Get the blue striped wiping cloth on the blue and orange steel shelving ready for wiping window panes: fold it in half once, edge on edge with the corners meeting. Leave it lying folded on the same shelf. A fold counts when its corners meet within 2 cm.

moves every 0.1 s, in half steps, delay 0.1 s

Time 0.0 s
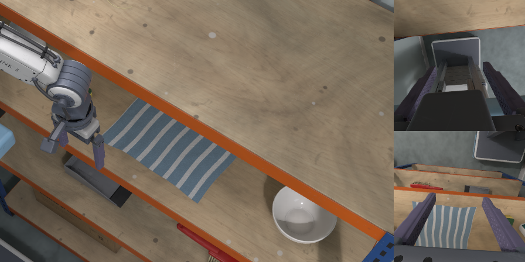C559 R466796412500600500417500555080e402699424 L393818475500600500583500444080e342701476

hold
R500502500 L500502500
R500510500e500512500 L500510500e500512500
R500524500e500524500 L500524500e500524500
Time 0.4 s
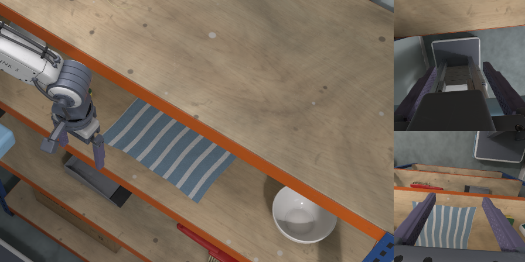C559 R466796412500600500417500555080e402699424 L393818475500600500583500444080e342701476

R500536500e500538500 L500536500e498538499
R500546500e500546500 L500548500e500546500
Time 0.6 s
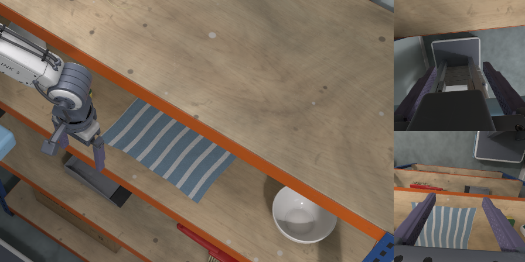C559 R466799412500600500417500555080e402700424 L393820475500600500583500444080e342703476

R500558500e503550499 L500558500e505552499
R500562500e505552499 L500562500e507554500
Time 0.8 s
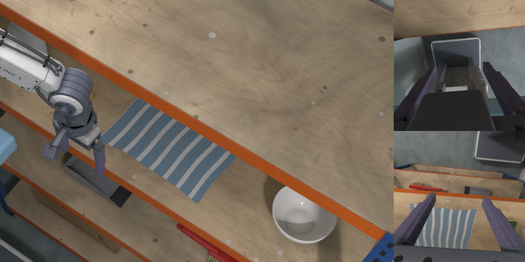C559 R466803412500600500417500555080e402704424 L393825475500600500583500444080e342707476

R500560500e504552500 L500560500e507552500
R500554500e502550501 L500554500e503552499
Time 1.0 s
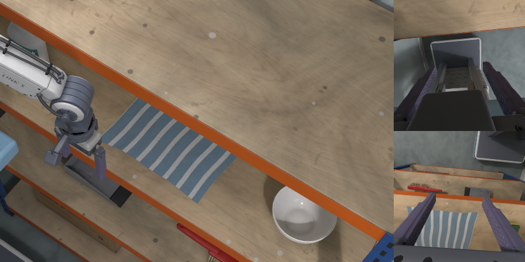C559 R466809412500600500417500555080e403709424 L393831475500600500583500444080e343712476

R500548500e497550501 L500548500e497550501
R500548500e497550501 L500548500e497550501
